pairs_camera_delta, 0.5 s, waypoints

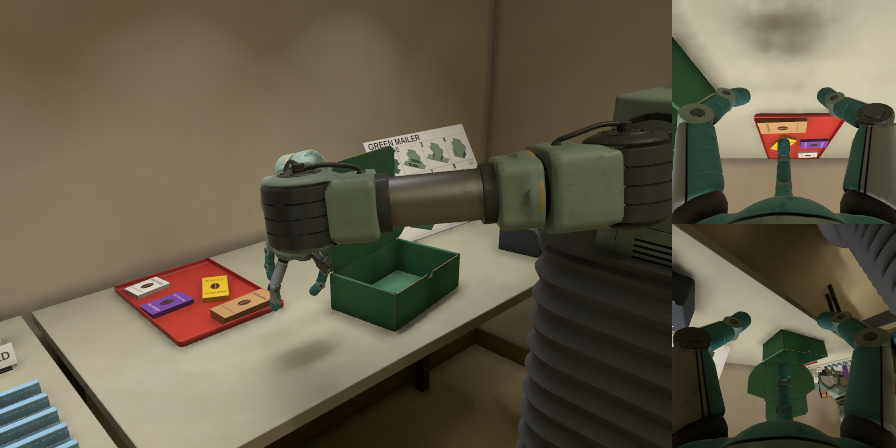R 528 -15 1255, -46 84 27, -52 -1 -85, 84, tips 0 -50 147, 43 25 146, -43 25 147. L -91 120 1077, -15 84 51, -35 44 -83, 84, tips 0 50 147, 43 -26 147, -43 -25 147. Base. Camera 1367, -3 -94 -33

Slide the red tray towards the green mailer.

R: position x=-10 y=+0 z=+1 rotation rx=-0.1 ry=+0.1 rz=-0.4 grip=+1 thumb thumb_x=+0 thumb_y=+0 thumb_z=+0 index index_x=+0 index_y=+0 index_z=+0 middle middle_x=+0 middle_y=+0 middle_z=+0 | L: position x=-9 y=+6 z=+3 rotation rx=-0.1 ry=+0.2 rz=-0.5 grip=-1 thumb thumb_x=+0 thumb_y=+0 thumb_z=+0 index index_x=+1 index_y=+1 index_z=+0 middle middle_x=+0 middle_y=+0 middle_z=+0 | base forward=+81 left=+77 turn_left=-0.2
